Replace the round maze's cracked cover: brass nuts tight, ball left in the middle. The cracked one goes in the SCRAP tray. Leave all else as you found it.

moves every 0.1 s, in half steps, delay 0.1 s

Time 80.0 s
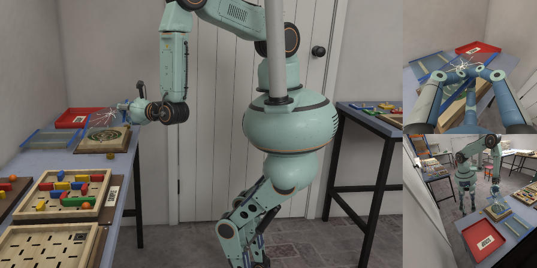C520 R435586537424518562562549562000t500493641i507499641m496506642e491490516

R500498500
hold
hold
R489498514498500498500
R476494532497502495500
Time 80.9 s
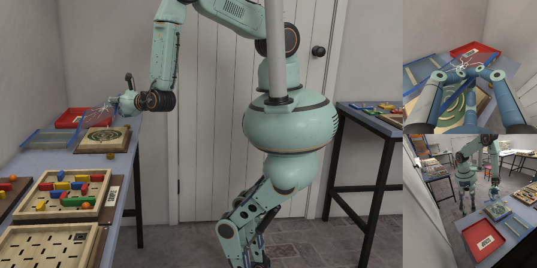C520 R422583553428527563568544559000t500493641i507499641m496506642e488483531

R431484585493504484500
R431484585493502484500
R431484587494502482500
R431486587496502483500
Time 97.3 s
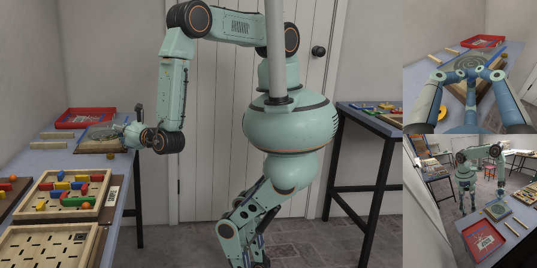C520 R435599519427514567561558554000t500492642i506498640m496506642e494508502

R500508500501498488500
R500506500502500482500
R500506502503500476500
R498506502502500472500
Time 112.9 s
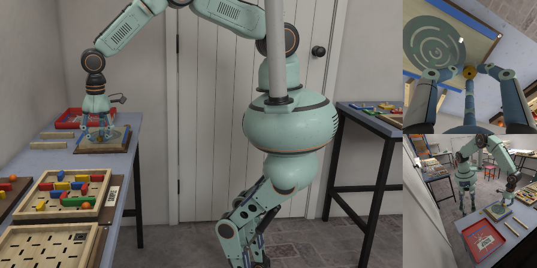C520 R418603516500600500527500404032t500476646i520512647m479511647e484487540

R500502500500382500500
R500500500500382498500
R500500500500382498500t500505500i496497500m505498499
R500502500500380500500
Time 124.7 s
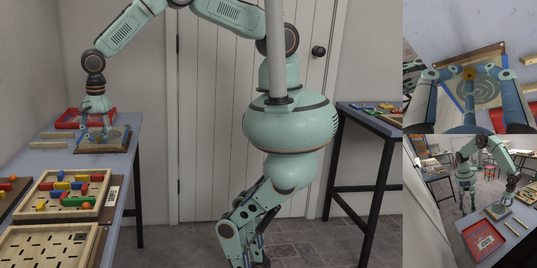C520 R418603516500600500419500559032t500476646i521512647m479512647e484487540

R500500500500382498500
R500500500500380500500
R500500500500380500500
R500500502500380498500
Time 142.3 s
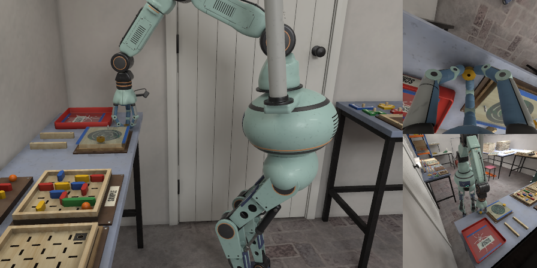C520 R428610573500600500502500400022t500480646i515508646m484509646e485482570

R491420488500492500500
R483440476500454500500t500507497i491496496m509495496
R475474466500414498500t500508497i490495495m510494495
R469496456498394498500
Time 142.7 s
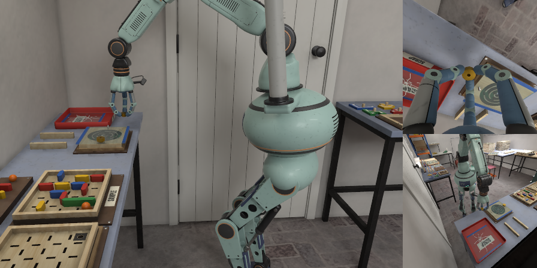C520 R426597570499600500517500401021t500480646i515508646m484509646e489474568

R464506451498388498500
R464508449500388500500m511494495
R466510451500394500500
R474506463498420500500
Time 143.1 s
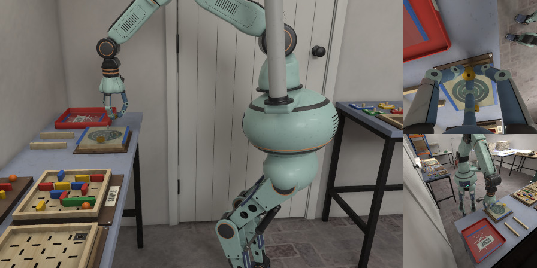C520 R419597560501600500584500445021t500480646i515508646m484509646e486479562

R483504476498448502500
R492502490500476502500
hold
hold
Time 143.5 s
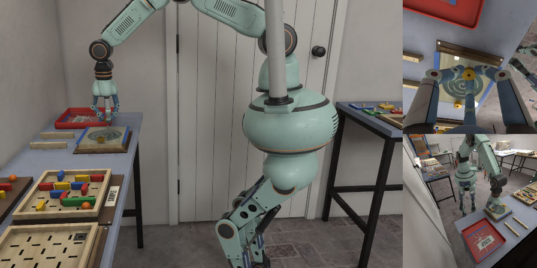C520 R415598554500600500599500486021t500480646i515508646m484509646e484483559

R500500500500500500500
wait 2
R502506502
R502512502
R502512502
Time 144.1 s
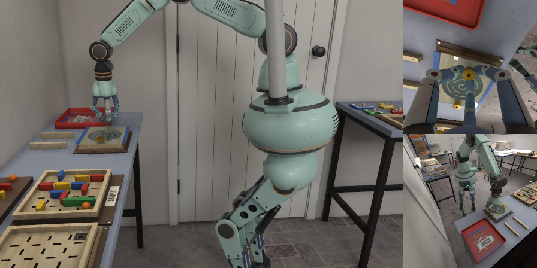C520 R415599554500600500599500486021t500480646i515508646m484509646e484483559

R500510502
R500510500
R500508500
R500508500
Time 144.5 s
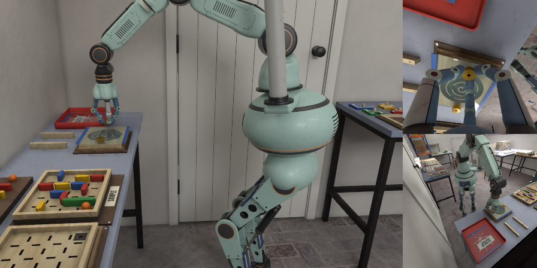C520 R415602554500600500599500486021t500480646i515508646m484510646e483485559

R500508500
R500504500
hold
hold
R500500500500550500500
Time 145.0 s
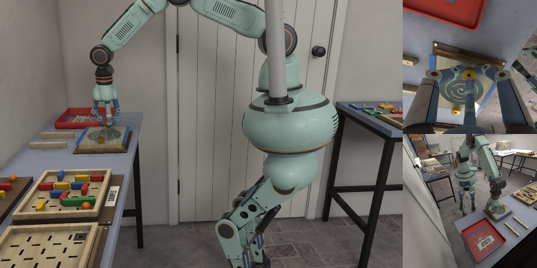C520 R415603554500600500599500486021t500480646i515508646m484510646e483485559

R500500500500600500500
R500500500500614500500i489496495m510493494
R500500500500618500500
R500500500502618500500
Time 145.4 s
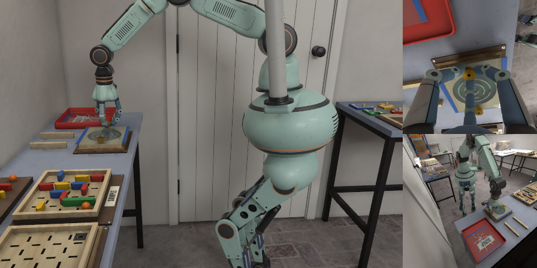C520 R415603554500600500567500426021t500481646i515508646m484510646e483486559

R500500502502620500500
R500500502500620502500
R500500502500620502500
R500500500500618500500
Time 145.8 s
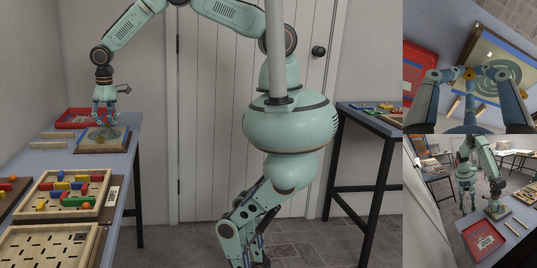C520 R415603554500600500494500400021t500481646i515509646m484510646e483485559

R500500500500618500500
R500500502500620500500
R502500502500620500500
R502500502500620500500
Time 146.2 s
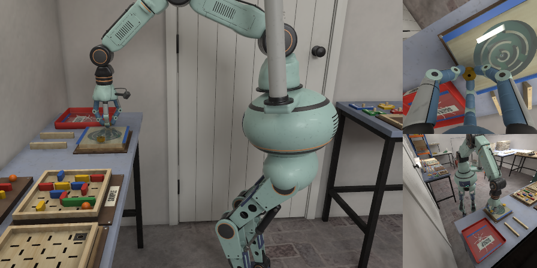C520 R415603554500600500418500442021t500481646i515509646m484510646e483486559

R502500502502620500500
R502500500502620500500m510491495
R502500500500616500500
R502500500500616500500
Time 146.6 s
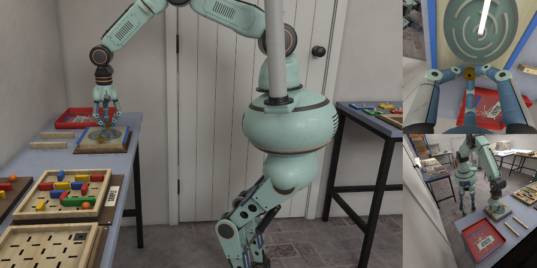C520 R415603554500600500408500539021t500482646i515509646m484511646e482486559

R502500500500618500500
R504500501500618500500
R504500501502618500500
R502502498502616500500
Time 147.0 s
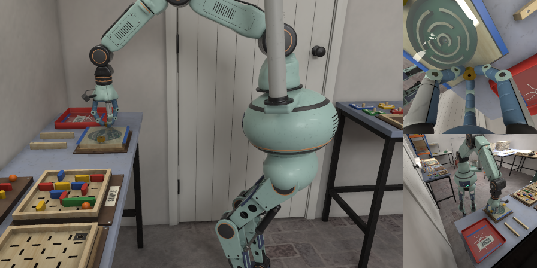C520 R415603554500600500473500596021t500481646i516509646m485510646e482486560

R502502498500618500500
R502500498500618502500
R502502498500618500500t500505498i491497496m507494496
R502502498500618500500t500502499i497499499m502498499
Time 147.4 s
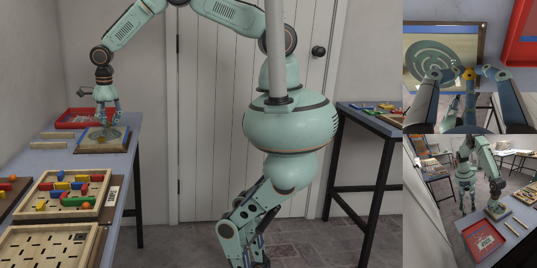C520 R415603555500600500558500581021t500481646i516509646m485510646e483486560

R502500498502612500500t500499500i501501500m499501500
R500500498500568500500t500497500i503502500m497502500
R500502498500522500500t500497500i503502500m497502500
Rm497501500
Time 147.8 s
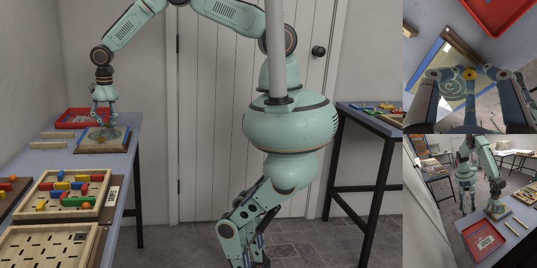C520 R415603554500600500595500530026t500479646i518510647m483512646e483486560

Ri502501500
R500500500500492500500t500499500m498500500
R500498500500450500500i501501500
R500498500500406500500
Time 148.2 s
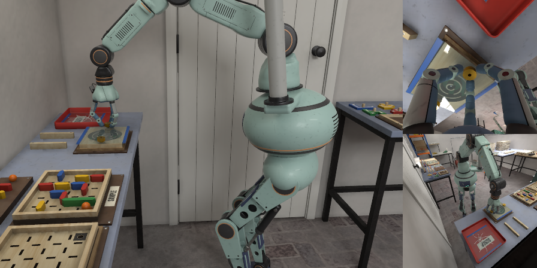C520 R415603554500600500593500537030t500477646i520511646m480512647e483486559

R500498500500386498500
R500498500500382498500
R500500500498382500500
R500500500498382500500
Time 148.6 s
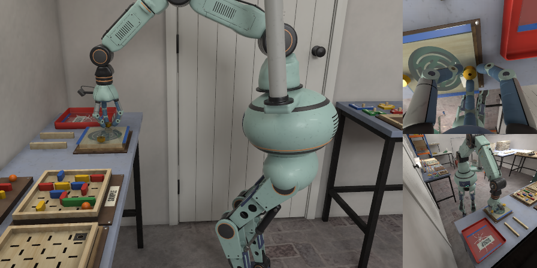C520 R415603554500600500544499590031t500477646i520512647m480512647e483486559

R500500500500380500500
R500500500500380500500
R500500500500382498500
R500500502500384498500
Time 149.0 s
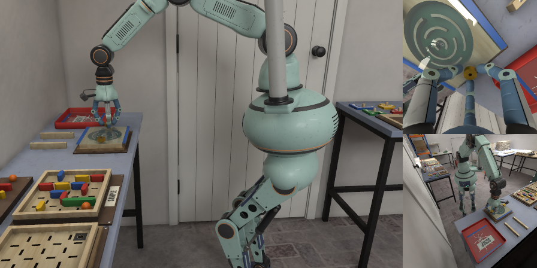C520 R415603554500600500447500585031t500477646i520512647m480512647e483485559

R500500500498382498500
R500500500498380500500
R500500500500382500500
R500500500500382500500
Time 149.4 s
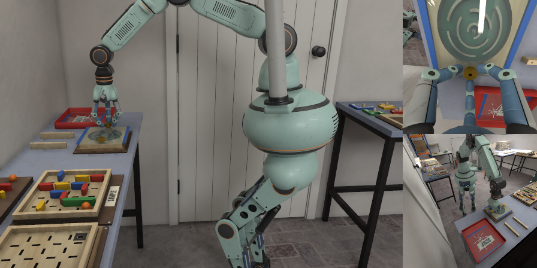C520 R415603554500600500403500522031t500477646i520512647m480512647e483485560

R500500500500384498500
R500500500500380498500
R500500500500380500500
R500500500498382500500
